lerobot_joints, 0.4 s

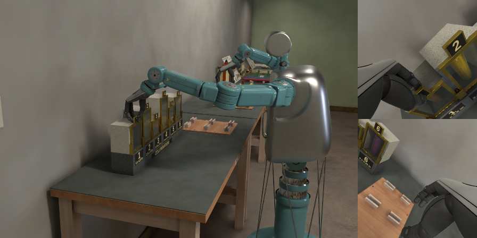R joints 145 81 -107 128 84 -82 48, 444 -336 264, 0 0 -100, 100 -1 0, 56, tips 14 11 124, 21 82 126, 4 82 126. L joints 106 57 -78 58 83 -68 -1, 648 491 222, 0 2 -100, -100 2 0, 2, tips 15 -38 124, 21 -55 125, 4 -55 125. Torso joints 234. Base. Camera -2 1882 612, 30 -92 -25, -95 -32 1
{"right_j1.pos": 145.0, "right_j2.pos": 80.5, "right_j3.pos": -106.8, "right_j4.pos": 128.1, "right_j5.pos": 84.5, "right_j6.pos": -82.0, "right_j7.pos": 48.4, "right_grip.pos": 58, "right_thumb_x.pos": 14.4, "right_thumb_y.pos": 11.1, "right_thumb_z.pos": 124.3, "right_index_x.pos": 21.1, "right_index_y.pos": 81.8, "right_index_z.pos": 125.6, "right_middle_x.pos": 4.3, "right_middle_y.pos": 82.0, "right_middle_z.pos": 125.6, "left_j1.pos": 106.3, "left_j2.pos": 57.3, "left_j3.pos": -78.3, "left_j4.pos": 58.3, "left_j5.pos": 83.3, "left_j6.pos": -68.0, "left_j7.pos": -0.6, "left_grip.pos": 2, "left_thumb_x.pos": 14.8, "left_thumb_y.pos": -37.9, "left_thumb_z.pos": 124.0, "left_index_x.pos": 20.8, "left_index_y.pos": -55.0, "left_index_z.pos": 125.0, "left_middle_x.pos": 4.0, "left_middle_y.pos": -55.2, "left_middle_z.pos": 125.3, "t1.pos": 234.4, "forward.pos": 0.0, "left.pos": 0.0, "turn_left.pos": 0.0}

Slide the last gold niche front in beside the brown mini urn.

{"right_j1.pos": 145.0, "right_j2.pos": 80.5, "right_j3.pos": -106.8, "right_j4.pos": 128.1, "right_j5.pos": 84.5, "right_j6.pos": -82.1, "right_j7.pos": 48.4, "right_grip.pos": 58, "right_thumb_x.pos": 14.6, "right_thumb_y.pos": 11.1, "right_thumb_z.pos": 124.3, "right_index_x.pos": 21.1, "right_index_y.pos": 82.0, "right_index_z.pos": 125.6, "right_middle_x.pos": 4.3, "right_middle_y.pos": 82.6, "right_middle_z.pos": 125.6, "left_j1.pos": 106.1, "left_j2.pos": 57.3, "left_j3.pos": -78.3, "left_j4.pos": 58.5, "left_j5.pos": 83.2, "left_j6.pos": -67.9, "left_j7.pos": -0.5, "left_grip.pos": 9, "left_thumb_x.pos": 14.6, "left_thumb_y.pos": -34.1, "left_thumb_z.pos": 124.5, "left_index_x.pos": 21.0, "left_index_y.pos": -57.5, "left_index_z.pos": 125.3, "left_middle_x.pos": 3.8, "left_middle_y.pos": -58.8, "left_middle_z.pos": 125.6, "t1.pos": 234.2, "forward.pos": 0.0, "left.pos": -0.1, "turn_left.pos": 0.0}
